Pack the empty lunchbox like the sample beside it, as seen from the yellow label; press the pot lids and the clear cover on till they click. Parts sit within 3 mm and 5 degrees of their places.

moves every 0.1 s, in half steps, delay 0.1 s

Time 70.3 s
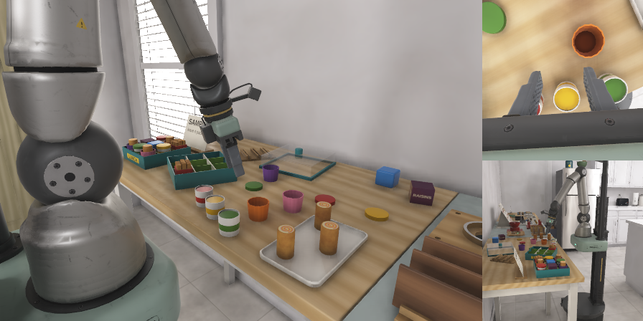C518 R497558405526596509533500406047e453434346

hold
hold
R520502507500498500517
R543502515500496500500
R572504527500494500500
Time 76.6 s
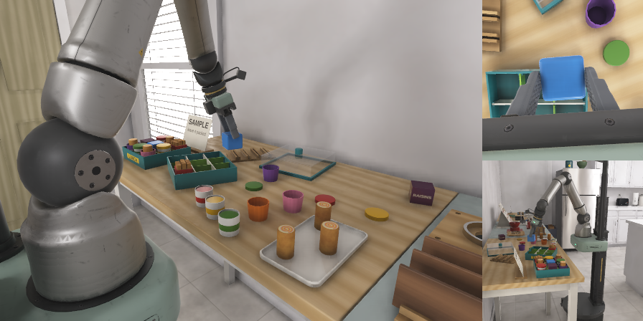C518 R490551463532594513538500408049e471447378

R403510517500506500500e474508526
R423514511500504500500e484510525
R448514508500502500500
R468512504500502502500
R488508503
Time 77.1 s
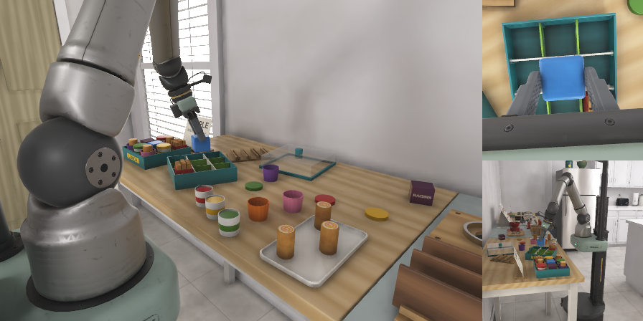C518 R468554466533594512534500406049e464449385

R498504502
hold
hold
R500522500
R500544500
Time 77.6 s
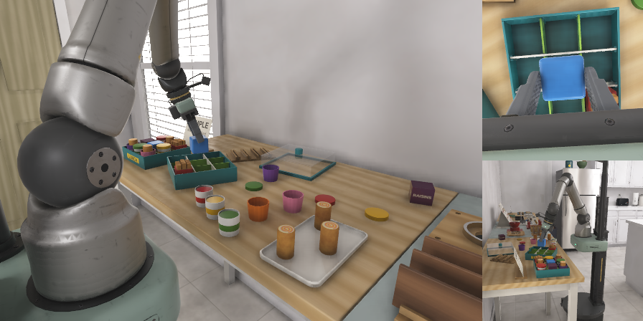C518 R467555467532594512533500406049e464449386

R500556500
R500558498
R498546500
R500530500
R500514500
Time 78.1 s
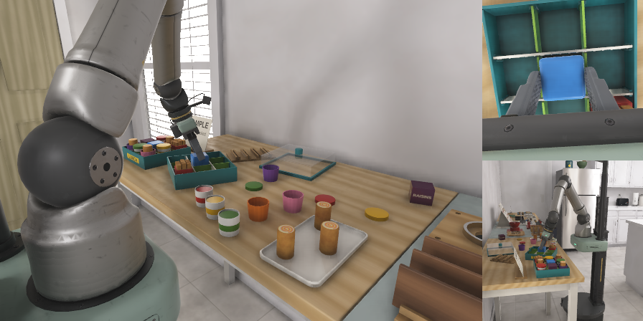C518 R467570467532594512533500406049e464454393

hold
R500500500
hold
R500500500500500498506
hold
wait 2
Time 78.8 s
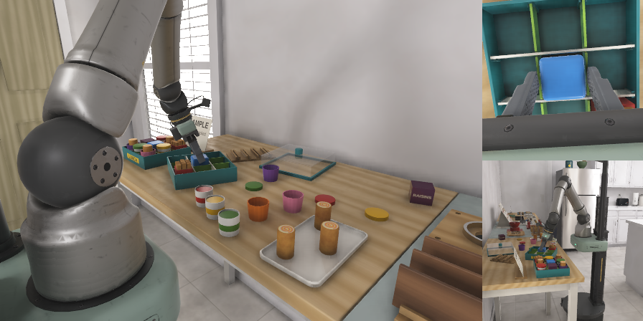C518 R467571467533594512533500406055e464455394

R500498500
R500482500
R506462498
R533456488500496502500
R567458477500492502500
R594472470498488500500
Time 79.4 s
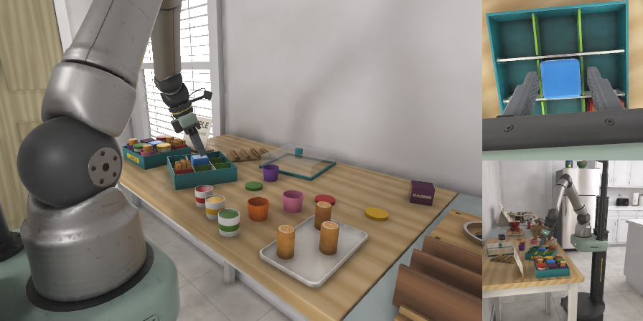C518 R470564466532594512535500406055e465452389

R608484465498486500508e543486453
R614492462498484502500e549490453
R616494462500482502500e545492455
R614496462500482500500e545496459
R614498462498482500500
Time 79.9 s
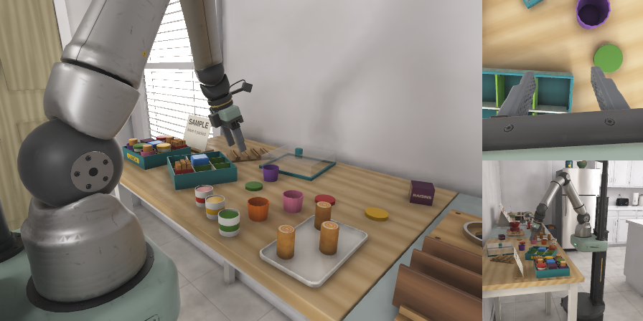C518 R500559456529594516548500412063e476447376

R614498462498482500500
R612500462498480502500
R612500460498478502500
R614502462500478500500
R614502462500480500500e569530455
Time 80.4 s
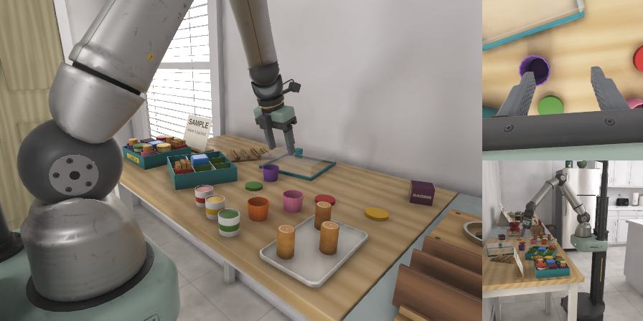C518 R532559445524595519563499423063e491450365

R614504462498480500500
R616506462498478500500
R612506462500478502500
R614506460500480502500
R614508460498482500500
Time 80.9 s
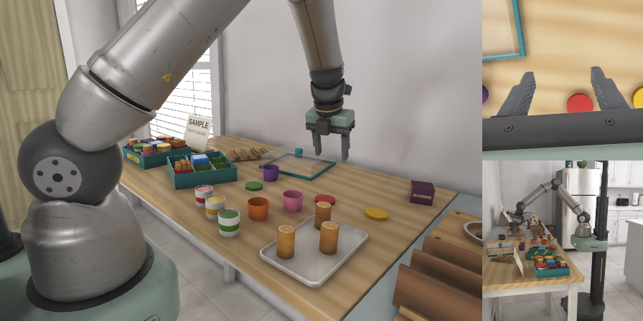C518 R564560435519595523578500437063e511461354

R612510462498482500500e562568472
R612512462500482500500e560574476
R614516460500484500500e555578488
R608518465498486500500e548582501
R594520470498488500500
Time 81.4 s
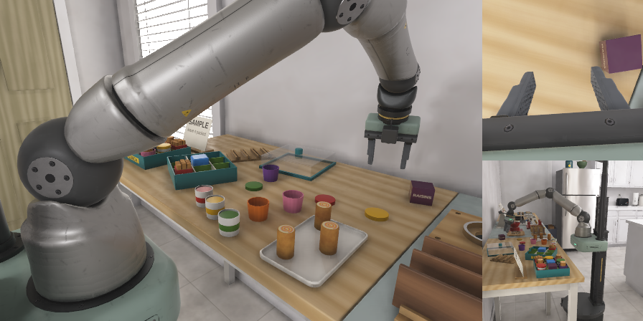C518 R596563424513596525587501452063e528480347

R574522475500490498500
R549520485
R528518492500498498500
R512510497
R502504500500500500500
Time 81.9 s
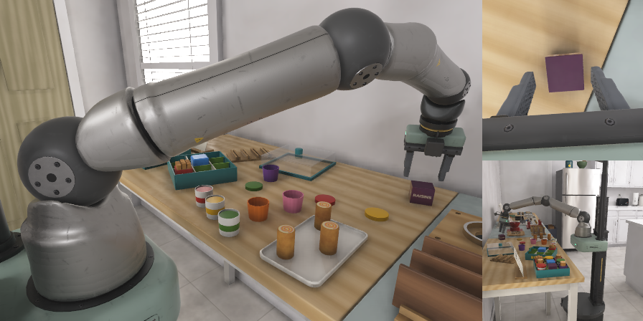C518 R613569418511596525591500459063e535497350

hold
hold
R500512500
R500526500
R500528500
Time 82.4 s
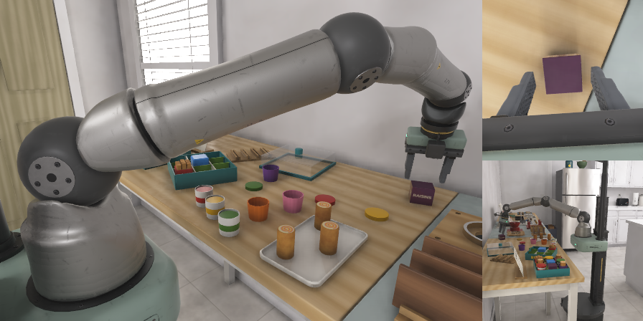C518 R614570418511596525591500459063e535498350

R498522500
R498514500
hold
hold
hold
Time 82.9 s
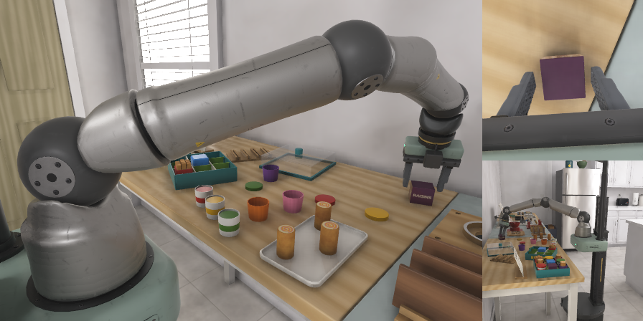C518 R613575418511596525591500459063e536499350

R500500500500500500482
hold
hold
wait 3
R500480500500502500500
R492460505
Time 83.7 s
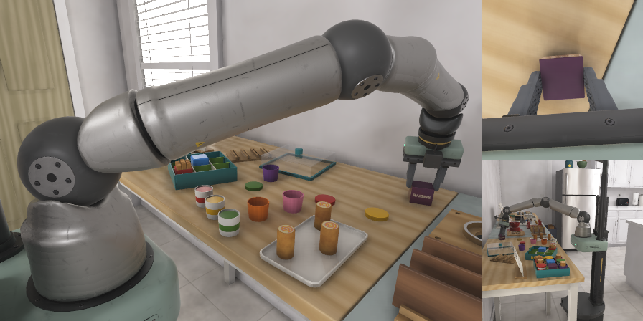C518 R613575418511596525591500459047e536499350

R463446517500506500500
R434442529500510500500
R408448536500514500500e459414489
R397460543500516500500
R393470545500518500500
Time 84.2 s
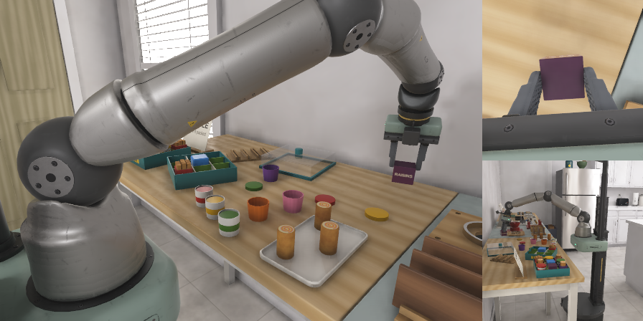C518 R600562424514596524587500451047e529483348

R389474546500518500500
R389478546500518502500
R391482544500520502500
R389486546500522500500e442450532
R389486546500522500500
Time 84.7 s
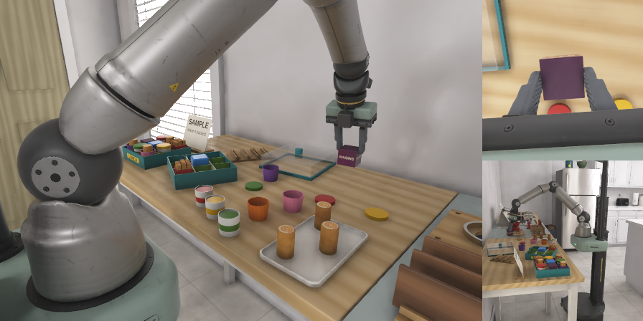C518 R569555436518596522577500436047e512463354

R389488546500522502500
R389490548500522502500
R389492548500522500500
R389492546500522500500
R389494546500522500500e450486537
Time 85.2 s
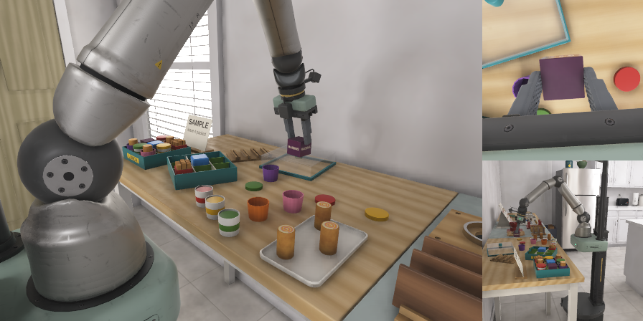C518 R538552449522596517562500421047e495452365

R389496546500520502500
R389498546500520502500
R387500546500520500500
R389502546500516500500
R393506543500514500500
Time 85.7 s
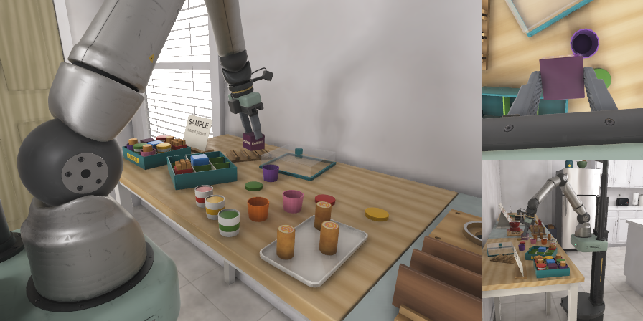C518 R506551462525596513545500410047e481450376

R404508539500512500500
R424512531500510500500e481516537
R451516521500508502500
R473514512
R486508505
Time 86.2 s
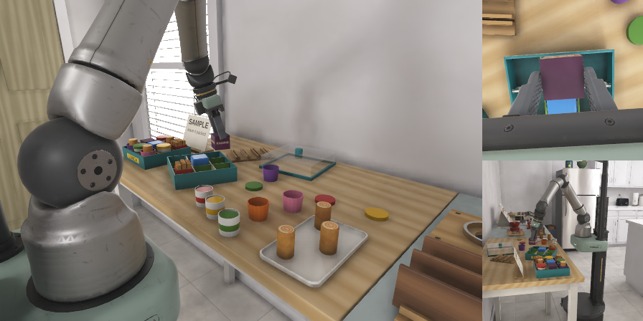C518 R483554471526596509534500406047e474453387

hold
hold
hold
R500522500
R502546500500502498500
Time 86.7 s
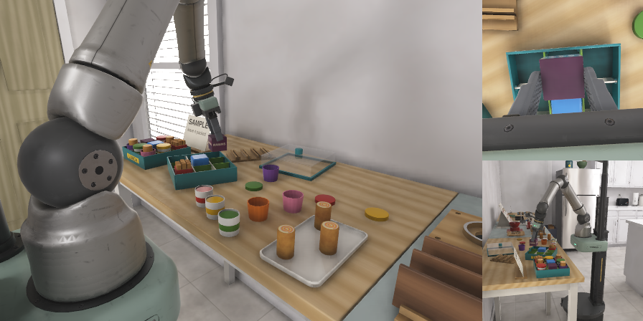C518 R481556472526596510534500406047e473453388

R502558500
R498558500500500500500
R500546500
R500530500
R500514498
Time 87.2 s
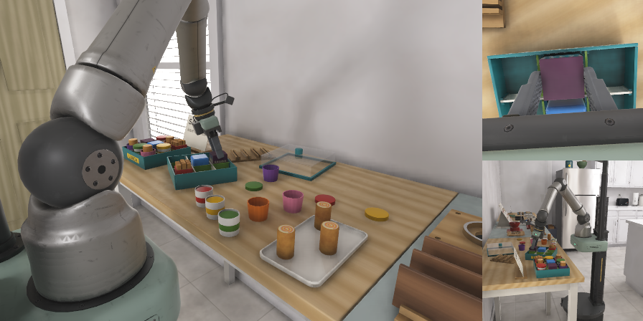C518 R482570472527596509534500406047e474458394

R500504500
hold
hold
R500500500500500500507
hold
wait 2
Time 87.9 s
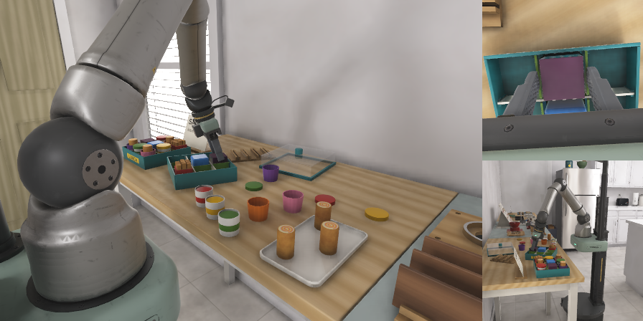C518 R481571472527596509533500406054e474459395

R500492500
R500474500
R511462485500500502500
R531460460498500504500e519470451
R550466436496498506500
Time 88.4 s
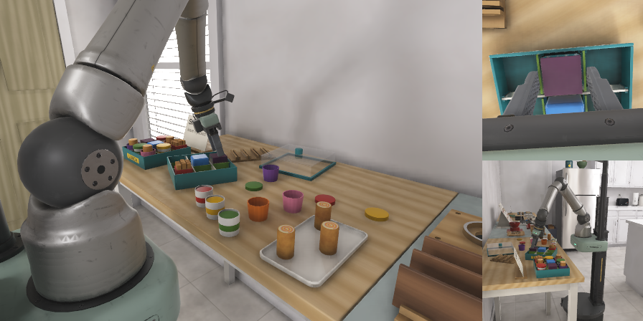C518 R482566470526596509534500406054e474456392

R561478420497498508500
R566490411497498510510
R568496409495498512500
R568500409495498512500
R568504409495498510500e530488440
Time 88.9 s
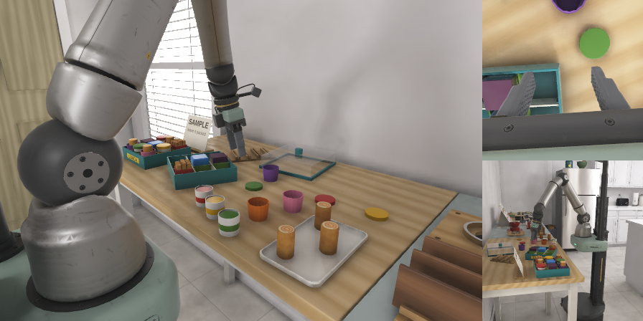C518 R499561448518598506535500406064e480448373

R568506409495498512500
R570508411495498512500
R566512411495498510500
R564518413495500510500
R559522422497500508500
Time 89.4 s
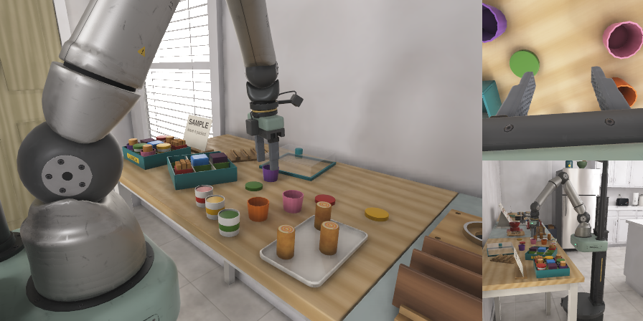C518 R518563423506600502537500407064e488446358

R550526436496498506500
R533526456498498504500
R518526477498500502500e525514488
R507518489e518510495
Re506504500
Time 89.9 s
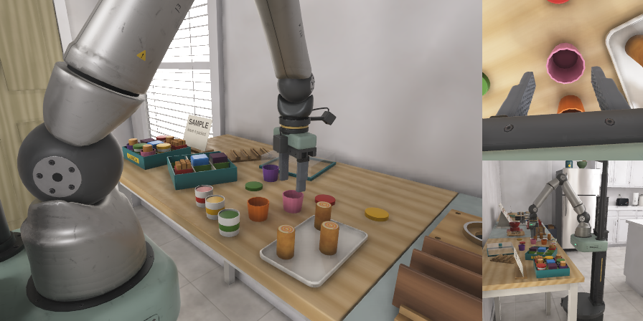C518 R530569408501600500538500408064e496449351

R500500500500500500500
hold
hold
R502514500
R504526500
R502526502
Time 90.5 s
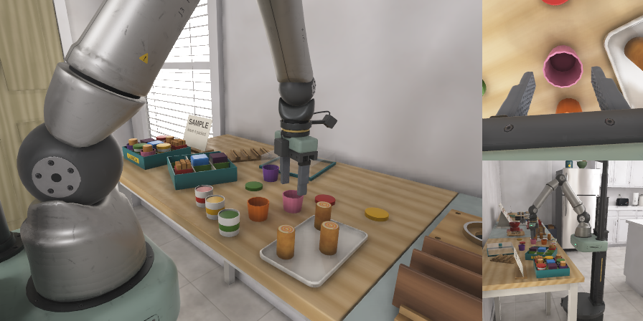C518 R530572408501600500538500407064e497450351

R500522500
hold
R500504500
hold
hold
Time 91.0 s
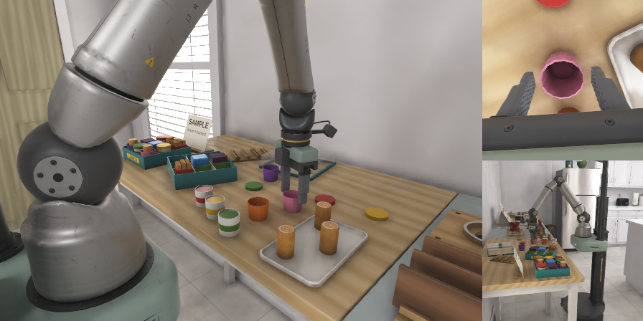C518 R531576408501600500538500407064e500452353

R500500500500500502482
hold
hold
hold
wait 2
R498482500
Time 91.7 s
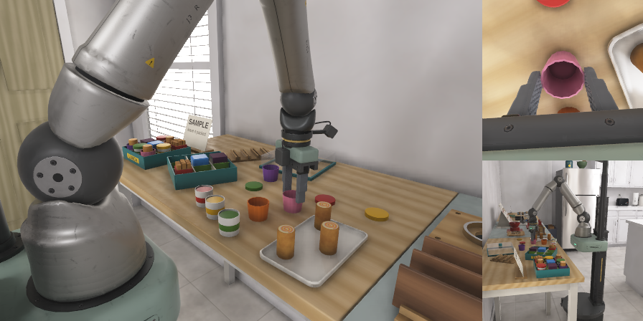C518 R531576408500600500538500407048e500452353

R494462504
R477446520
R457440539
R436446555
R422456565
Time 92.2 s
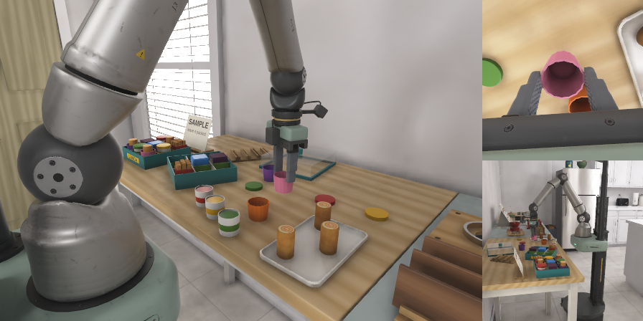C518 R524564414500600500538500407048e493447352

R417466570
R413472572
R413478572e482500533
R413482572e488504535
R413486572e487508541
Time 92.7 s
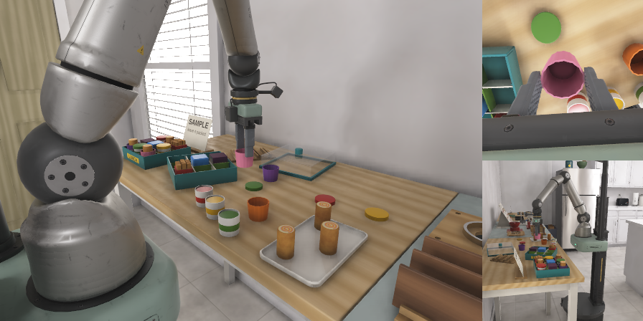C518 R499555433500600500538500407048e483444360

R411486574e487510547
R411490574e489514551
R413494574e488518555
R411496574e486522559
R411496572e484526561
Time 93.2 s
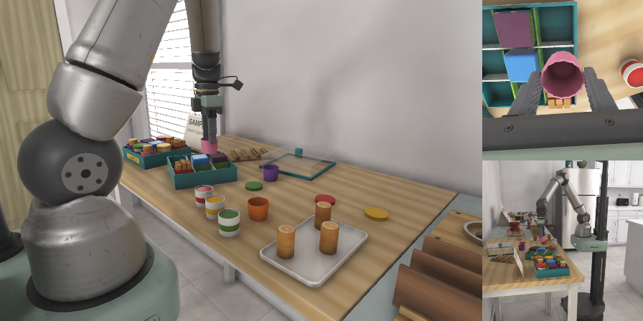C518 R475552454500600500538500407048e480448374

R413500572
R419506570
R428510559
R441512548
R464516533
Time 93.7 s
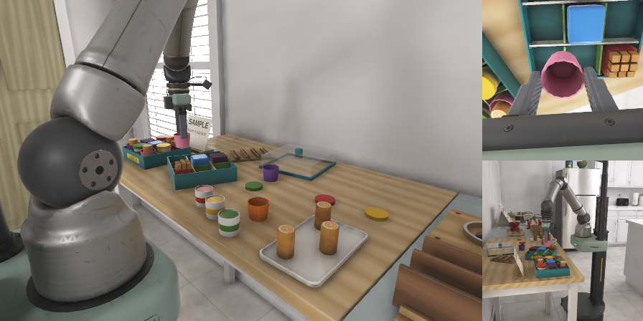C518 R452554472500600499538499407048e474456392

R481516517
R492508507
R496502502
hold
hold
R502514500
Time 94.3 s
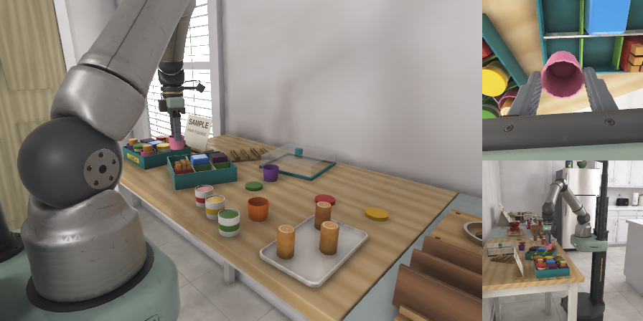C518 R448556476500600500538500407048e471460397

R500530500
R500544500e509516515
R500552498e511520517
R500548498
R500536500
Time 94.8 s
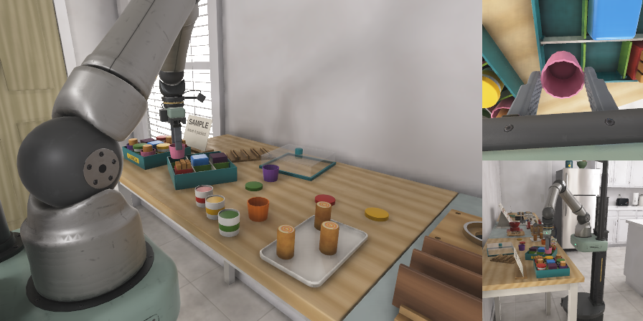C518 R448565476500600500538500407048e473463400

R500526500
R500518500
R500508500
R500502500
hold
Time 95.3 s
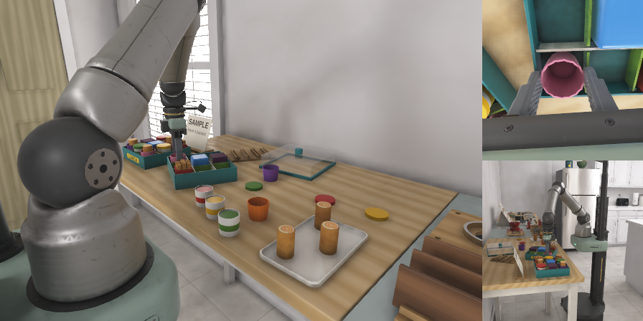C518 R448572476500600500538500407048e473466403

hold
R500500500500500500507
hold
hold
hold
R500490500
